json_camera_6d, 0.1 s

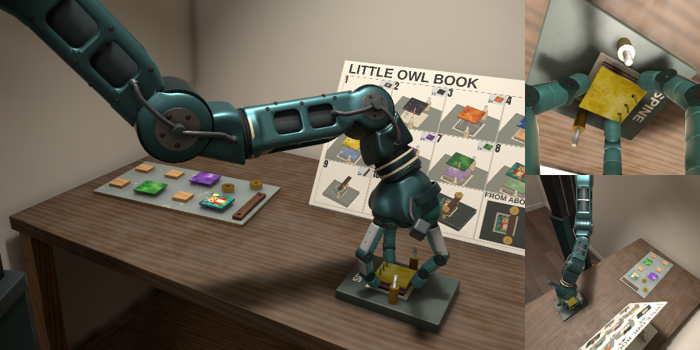R 195 143 810, -2 92 39, -85 -22 47, 54, tips 0 -33 151, 32 18 152, -32 18 152. Base. Camera 1330, 2 -92 -39
{"arm": {"position": [0.195, 0.143, 0.810], "rotation": [-0.523, 0.325, -0.788, -0.852, -0.223, 0.474], "gripper": 0.054, "thumb": [0.000, -0.033, 0.151], "index": [0.032, 0.018, 0.152], "middle": [-0.032, 0.018, 0.152]}, "base": [0.000, 0.000, 0.000]}

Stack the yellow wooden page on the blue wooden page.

{"arm": {"position": [0.195, 0.143, 0.810], "rotation": [-0.523, 0.324, -0.788, -0.852, -0.224, 0.474], "gripper": 0.039, "thumb": [0.000, -0.032, 0.151], "index": [0.026, 0.016, 0.151], "middle": [-0.027, 0.016, 0.151]}, "base": [0.000, 0.000, 0.000]}
